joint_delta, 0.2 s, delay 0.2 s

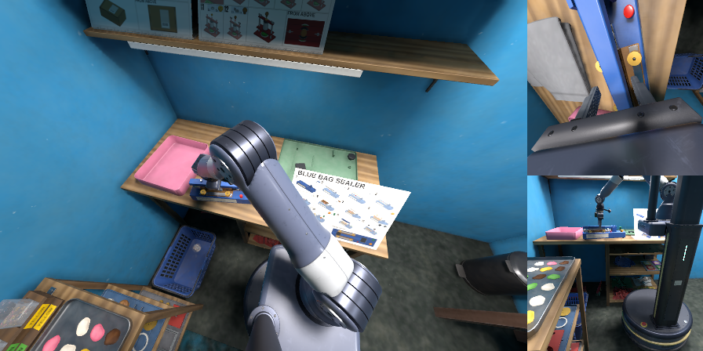R joints -61 58 73 -21 39 -23, 382 472 902, 29 5 -96, -94 -15 -29, 58. Torso joints 591. Base. Head 14 56. Camera 10 173 1605, 54 13 -83, 24 -97 0

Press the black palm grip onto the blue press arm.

R583438545542504494500 B500500500
